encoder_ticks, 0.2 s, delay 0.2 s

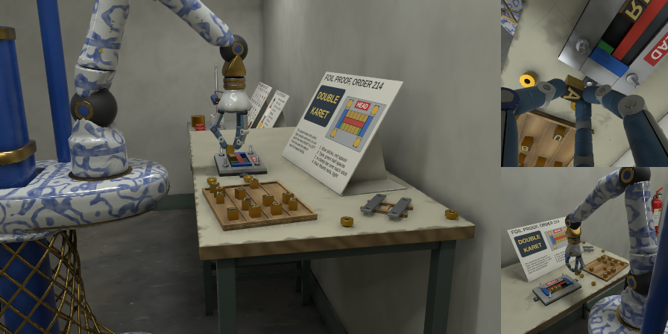R joints 17 11 24 122 -7 49 9, 418 29 91, -1 -1 -100, 100 5 -1, 14, tips 0 -30 145, 8 2 146, -7 2 146. Torso joints 507. Base. Camera 291 -1189 359, 13 96 -26, 99 -14 -2
2243,2176,2326,3432,1968,2604,2146,14,0,-30,145,8,2,146,-7,2,146,507,0,0,2048

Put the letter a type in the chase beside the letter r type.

2152,2246,2378,3388,1918,2590,2345,0,0,-22,142,5,-3,144,-5,-3,144,507,0,0,2048
